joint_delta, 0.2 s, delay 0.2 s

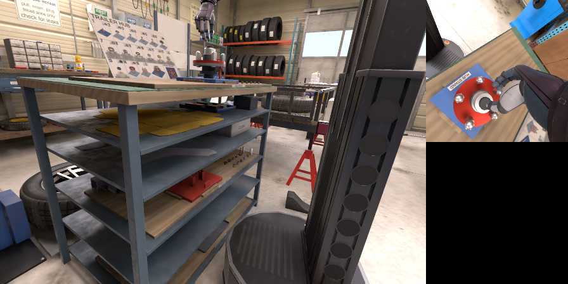R joints 89 41 -121 102 90 -46 -27, 435 -141 1049, -3 -38 -93, 8 92 -38, 32, tips 13 17 104, 20 61 105, 5 61 105, -8 34 55, -18 33 50. Torso joints 895. Base. Camera 126 707 891, 29 -91 -30, -95 -32 5

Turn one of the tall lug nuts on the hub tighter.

R492493515505541465301501t500500500i500500500m500500500r500500500l501500500 B500500500
